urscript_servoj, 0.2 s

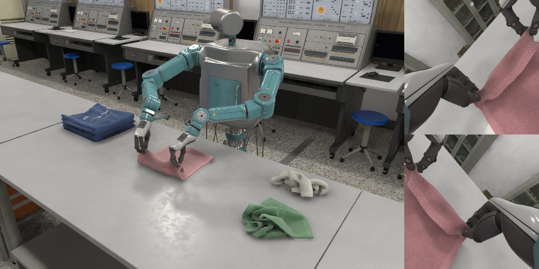R joints 79 20 -81 68 43 -52 46, 674 -93 874, 10 2 -100, 97 22 10, 1, tips 17 33 125, 21 49 125, 5 48 124. L joints 77 22 -78 70 42 -53 45, 671 109 874, 9 -2 -100, -97 20 -10, 0, tips 16 -35 125, 22 -50 126, 8 -50 125. Torso joints 287. Base. Camera 1632 934 1598, -73 -53 -42, -59 81 0
servoj([1.3731, 0.3530, -1.4172, 1.1879, 0.7460, -0.9018, 0.8075]) # right
rq_move(253) # right
set_thumb([0.017, 0.033, 0.125]) # right
set_index([0.021, 0.049, 0.125]) # right
set_middle([0.005, 0.048, 0.124]) # right
servoj([1.3421, 0.3900, -1.3667, 1.2214, 0.7265, -0.9254, 0.7890]) # left
rq_move(255) # left
set_thumb([0.016, -0.035, 0.125]) # left
set_index([0.022, -0.050, 0.126]) # left
set_middle([0.008, -0.050, 0.125]) # left
set_torso([0.287])
set_base([0.000, 0.000, 0.0000])

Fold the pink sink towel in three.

servoj([1.3770, 0.3742, -1.4155, 1.2507, 0.8015, -0.9850, 0.8018]) # right
rq_move(255) # right
set_thumb([0.020, 0.070, 0.107]) # right
set_index([0.018, 0.024, 0.112]) # right
set_middle([0.005, 0.040, 0.119]) # right
servoj([1.3589, 0.4119, -1.3867, 1.2794, 0.7970, -1.0026, 0.7902]) # left
set_thumb([0.020, -0.072, 0.107]) # left
set_index([0.018, -0.026, 0.113]) # left
set_middle([0.005, -0.039, 0.119]) # left
set_base([0.000, 0.000, 0.0002])
